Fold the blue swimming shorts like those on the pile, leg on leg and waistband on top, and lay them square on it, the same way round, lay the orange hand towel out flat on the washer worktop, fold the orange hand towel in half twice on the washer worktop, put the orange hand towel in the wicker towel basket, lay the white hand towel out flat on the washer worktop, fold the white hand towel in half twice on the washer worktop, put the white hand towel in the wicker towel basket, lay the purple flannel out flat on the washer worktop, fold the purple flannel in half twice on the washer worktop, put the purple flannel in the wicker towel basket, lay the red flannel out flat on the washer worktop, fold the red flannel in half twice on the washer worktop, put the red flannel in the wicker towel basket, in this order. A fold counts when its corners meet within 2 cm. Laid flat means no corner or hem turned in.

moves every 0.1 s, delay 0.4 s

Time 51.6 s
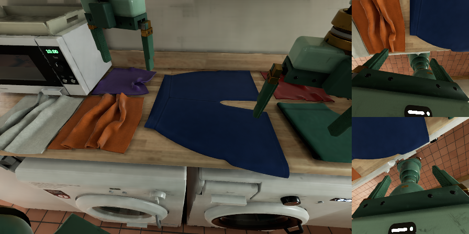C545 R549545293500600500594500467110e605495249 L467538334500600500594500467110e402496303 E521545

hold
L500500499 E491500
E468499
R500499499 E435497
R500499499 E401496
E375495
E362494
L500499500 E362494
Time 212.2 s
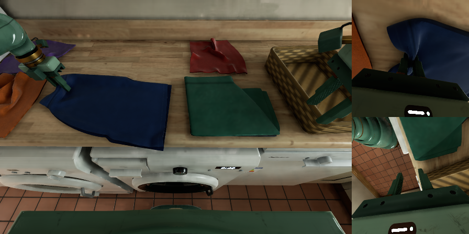C556 R574562297500600500510500599041e631523257 L388600350513599499599487495013e376542278 E500556

L516473499499501501500
L518473498
L520474498500500502500
L521477498
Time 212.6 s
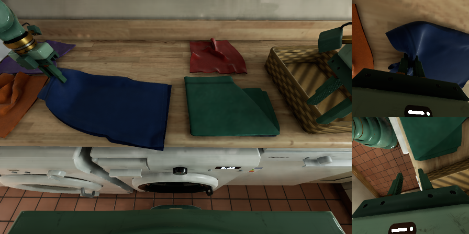C556 R574562297500600500510500599041e631523258 L392587350514599499599486495013e376537279 E500556

L522479498500500502500
L522481499500500503500
L522483498500500504500
L523484498500500504500
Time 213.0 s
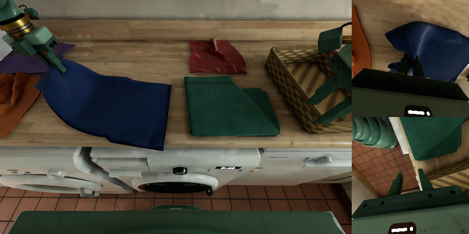C556 R574562297500600500510500599041e631523258 L399578349512599499599488494013e377533280 E500556

L524485498500500505500
L525486498500500505500
L526487498500500505500
L528488498501501505500
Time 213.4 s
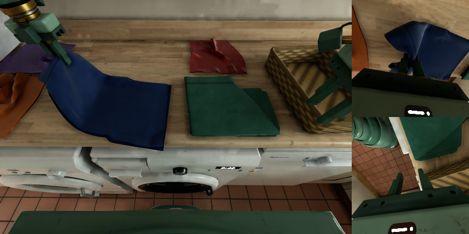C556 R574562297500600500510500599041e631523258 L410569349506600499600494495013e380527284 E500556

L528489498501500505500
L526491497500500505500
L522493498500500504500
L517495499500500503500
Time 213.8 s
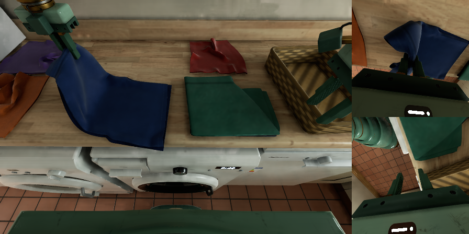C556 R574562297500600500510500599041e631523258 L419564349500600499600500495013e384523287 E500556

L512497499
L506498498500500501500
hold
hold
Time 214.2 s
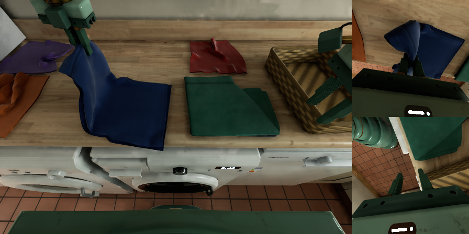C556 R574562297500600500510500599041e631523258 L430560348492600500600508494013e391518292 E500556

L500500500
hold
hold
hold
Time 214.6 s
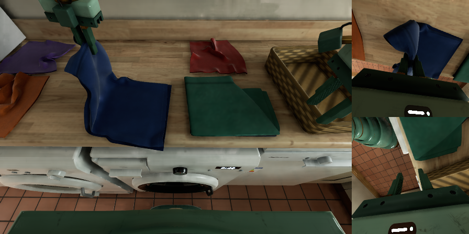C556 R574562297500600500510500599041e631523258 L433559348490600500599510494013e393516293 E500556

hold
hold
hold
hold
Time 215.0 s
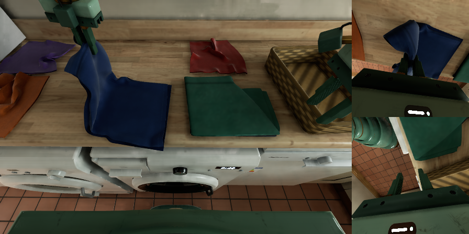C556 R574562297500600500510500599041e631523258 L433559348490600500599510495013e393517293 E500556

L501499499
L507499499501500503500
L514499499501500507500
L521500499501501511500
L525500498501500514500
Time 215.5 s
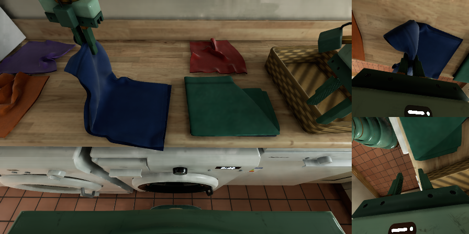C556 R574562297500600500510500599041e631523258 L433559348490600500599510495013e393517293 E500556

L526501498501500515500
L525502498502500514500
L525503498502501514500
L525503498502500514500
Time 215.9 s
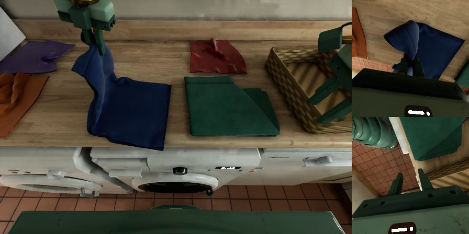C556 R574562297500600500510500599041e631523258 L441560348475597501597525494012e403512297 E500556

L524504498501500513500
L524505498501500512500
L524508497501500511500e539503505
L524510497501501511500
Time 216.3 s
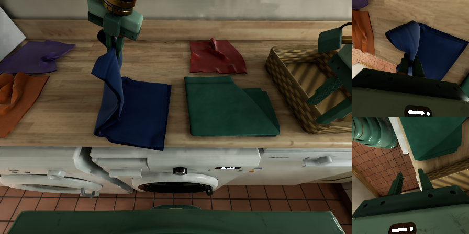C556 R574562297500600500510500599041e631523258 L452561347455589503589545495011e420507302 E500556

L524513497501501510500
L523514497501500510500
L522515498501500510500
L521516498501500509500
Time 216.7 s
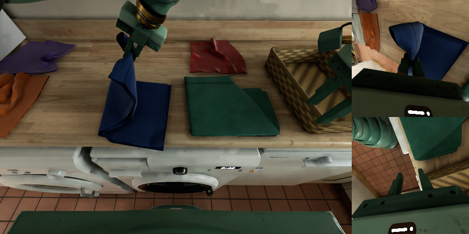C556 R574562297500600500510500599041e631523258 L462565347440580504580560495011e437508304 E500556

L520517498501500507500
L518519497501501504500
L517521497
L517522498500500499500
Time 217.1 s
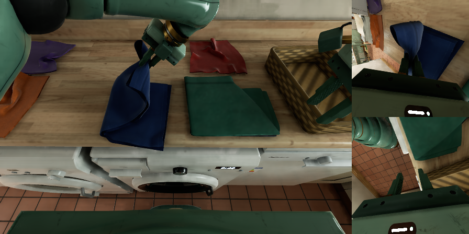C556 R574562297500600500510500599041e631523258 L472571346429570504570571496010e454513304 E500556

L516524498
L515525498500500498500
L512523499
L510519499500501498500
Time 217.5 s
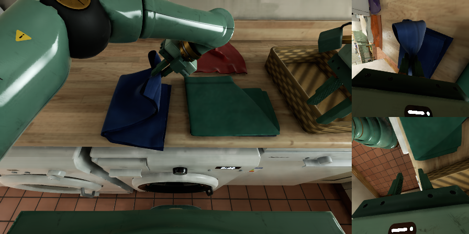C556 R574562297500600500510500599041e631523258 L480580345426568504568574496010e464521303 E500556

L507515499
L504511499500500499500
L502506499
hold
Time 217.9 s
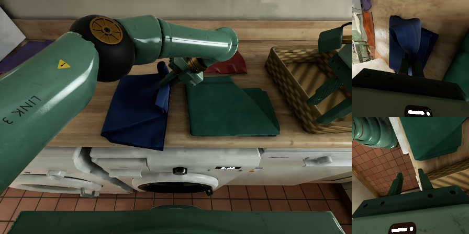C556 R574562297500600500510500599041e631523258 L485590345428569504569572496010e470530301 E500556

hold
hold
hold
L500499499500500500526
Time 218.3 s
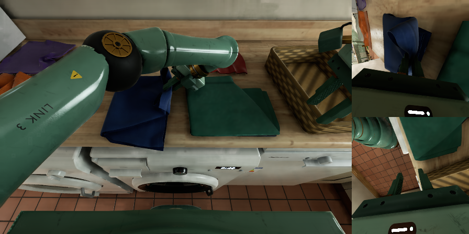C556 R574562297500600500510500599041e631523258 L486593345428570504570572496010e471533301 E500556

hold
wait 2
L502498500
L505494499
L509491499e506505496
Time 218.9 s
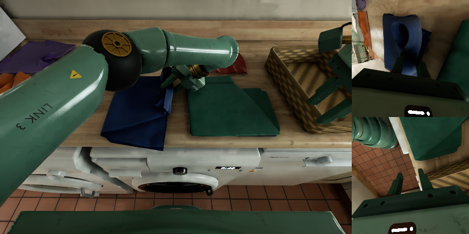C556 R574562297500600500510500599041e631523258 L486593345428570504570572496036e471533301 E500556

L512488498e506513496
L511487498500500499503e503516498
L509483499500500495500e495501502
L507479499500500491506e487483507
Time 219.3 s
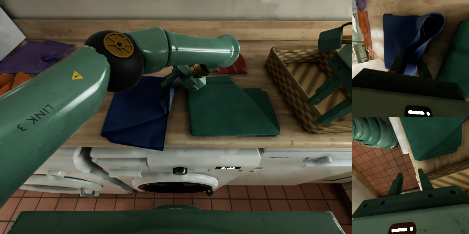C556 R574562297500600500510500599041e631523257 L488592345428570504570572496036e473534300 E500556

L506474498499500487500e479470510
L505473498499500485503e475470511
L501475499499500485500e473471510
L495477497498500486503e468475509
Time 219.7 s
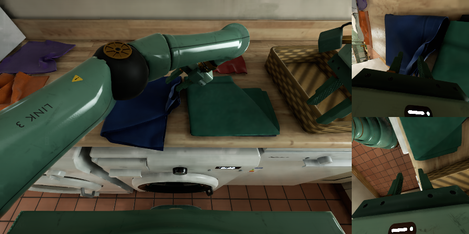C556 R574562297500600500510500599041e631523257 L493586344432573504573568496045e471534300 E500556

L488478495498500487500e460479508
L482480494499500487503
L474482494499500486500
L468483493498499486503
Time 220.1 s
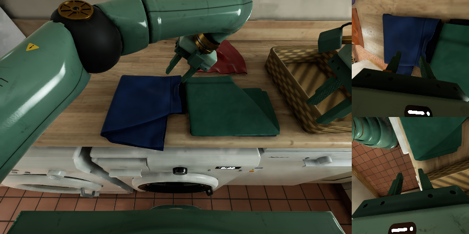C556 R574562297500600500510500599041e631523257 L494575344449586504586551495051e458522304 E500556

L461485492498499487500
L457488491498500487500
L458491491498500489500e440508490
L462494492499500491503
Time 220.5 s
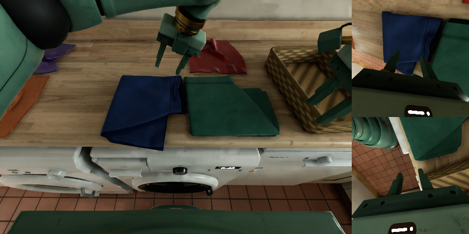C556 R574562297500600500510500599041e631523258 L485567341467594503594533494057e436516307 E500556

L470497494499500493500
L478499495499500496500
L489500497
L497500499
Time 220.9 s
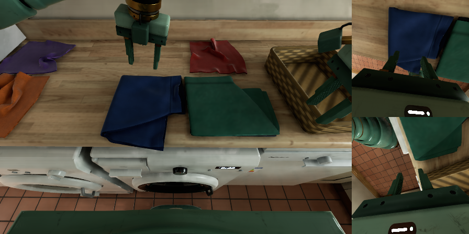C556 R574562297500600500510500599041e631523258 L470562338483599502598517494057e416517304 E500556

L500500500499500500500
hold
hold
L501501499500503500503
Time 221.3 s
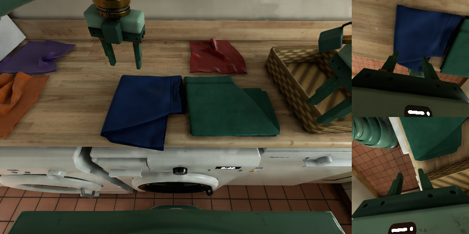C556 R574562297500600500510500599041e631523258 L461561336490599501599510494060e405520300 E500556

L502503499500508499508
L503506499500512499500
L503508499499515499505
L503509499499516499500
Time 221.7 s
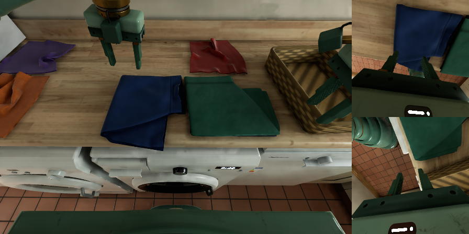C556 R574562297500600500510500599041e631523258 L461561336490600501599510494060e405520300 E500556

L503510499499516499505e501518502
L503510499499516499500e502519502
L503511499500516499505
L503512499500516499500
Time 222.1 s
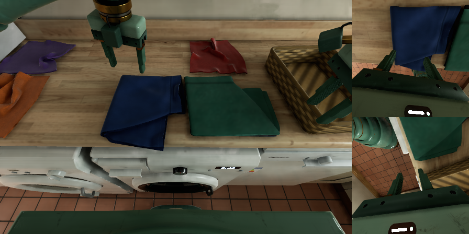C556 R574562297500600500510500599041e631523258 L462564336492600501596508475073e405525301 E500556

L502512499499516499504
L502512499499516499500
L502512499499516499505
L503512499499516499500
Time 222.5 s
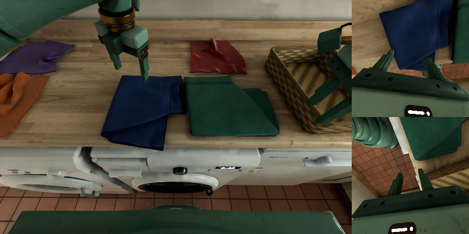C556 R574562297500600500510500599041e631523258 L464569336494600502588506452083e405533302 E500556

L502513499500516499505
L502514499500516499500
L501514499499516499505
L501514499499516499500
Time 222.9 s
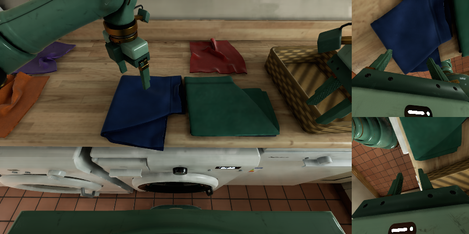C556 R574562297500600500510500599041e631523258 L465575335496600502573504432092e406539301 E500556

L501514499499516499505
L501515499500516499500
L501515499500516499503
L501515499499516499500
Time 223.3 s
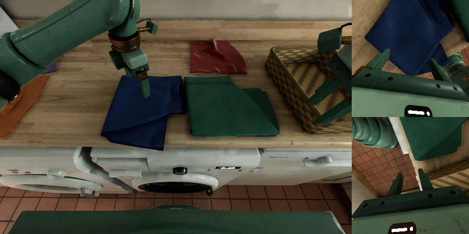C556 R574562297500600500510500599041e631523258 L465581335498600501555502416102e406547300 E500556

L500515500500515499500
L500517499500515500500
L500518499500516500500e502514496
L500516500500514500500e500510497
